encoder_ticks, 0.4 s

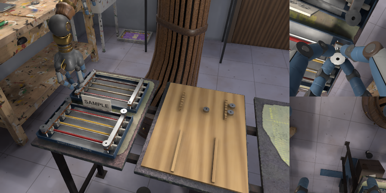R joints 84 65 -101 133 64 -100 -41, 462 -353 236, 0 0 -100, 0 100 0, 195, tips 0 -110 179, 109 0 179, 0 109 179, -109 0 179. L joints -35 84 123 70 -96 -57 155, 777 177 94, 0 0 -100, 99 16 0, 20, tips 0 20 179, 20 0 178, 0 -20 179, -20 0 178. Torso joints 491. Camera 1049 1027 730, -48 -59 -65, -77 63 -1
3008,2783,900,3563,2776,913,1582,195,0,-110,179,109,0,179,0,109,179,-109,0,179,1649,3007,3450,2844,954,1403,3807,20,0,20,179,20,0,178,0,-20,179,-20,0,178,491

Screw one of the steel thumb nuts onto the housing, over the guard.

3008,2783,900,3563,2776,913,1582,195,0,-110,179,109,0,179,0,109,179,-109,0,179,1649,3000,3443,2836,957,1397,3874,5,0,5,171,1,2,167,1,2,167,-1,0,168,491
